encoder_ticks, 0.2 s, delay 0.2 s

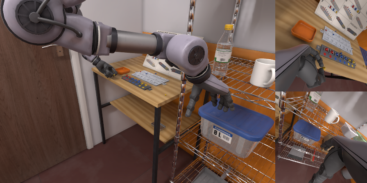R joints -58 0 137 0 -42 0, 167 -270 969, 0 0 -100, 100 0 0, 96, tips 15 -12 123, 26 105 124, 5 106 125, -16 106 122, -40 102 103. L joints -44 46 65 151 -46 -34, 88 436 838, 20 -87 -45, -74 -43 51, 0, tips 15 -36 108, 21 -52 110, 5 -44 68, -11 -40 61, -27 -39 55. Torso joints 638. Base. Camera -213 -615 1273, 36 81 -45, 91 -41 -1
1390,2047,3608,2048,1567,2048,96,15,-12,123,26,105,124,5,106,125,-16,106,122,-40,102,103,1550,2567,2787,3765,1529,1660,0,15,-36,108,21,-52,110,5,-44,68,-11,-40,61,-27,-39,55,638,0,0,2048

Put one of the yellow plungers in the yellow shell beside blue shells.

1390,2048,3608,2048,1567,2048,96,15,-12,123,26,105,124,5,106,125,-16,106,122,-40,102,103,1546,2536,2778,3790,1509,1814,0,16,-38,107,21,-49,108,5,-43,68,-11,-40,61,-27,-39,55,638,0,0,2048
